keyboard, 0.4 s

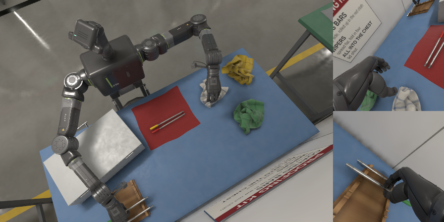R -286 1113 -117, 4 100 -8, 51 -9 -85, 4, tips 15 33 124, 24 52 125, 6 52 125, -10 42 56, -22 42 51. L 177 977 498, -1 100 0, -5 0 100, 60, tips 15 -9 124, 21 -84 126, 4 -85 125, -12 -85 122, -27 -83 111. Base. Camera 2019, -6 92 38, 100 6 0

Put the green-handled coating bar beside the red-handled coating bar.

R> r2 s1 x4 L> x1
